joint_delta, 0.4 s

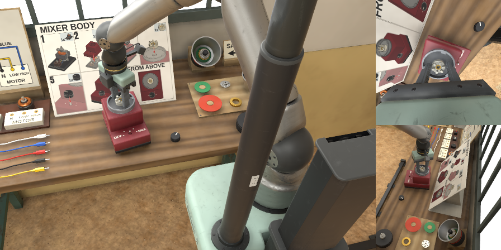R joints -22 33 27 103 -19 48 -65, 418 344 134, 0 0 -100, -84 -54 0, 40. Torso joints 520. Camera -381 353 884, 64 -18 -74, -24 -97 3

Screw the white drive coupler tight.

R584531618500409525084500
